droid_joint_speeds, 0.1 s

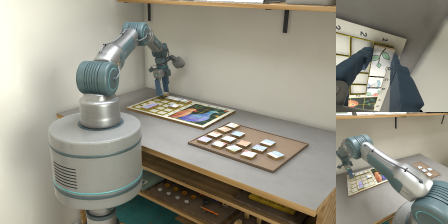R joints -18 69 48 -5 53 115, 795 227 53, 20 -1 -98, 98 -7 20, 46. Torso joints 211. Base. Camera -933 -968 652, 78 53 -33, 56 -83 0

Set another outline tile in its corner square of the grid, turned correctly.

[0.01, -0.01, 0.04, 0.03, -0.03, -0.02, 0.56, 0.000, 0.000, 0.000, 0.00]
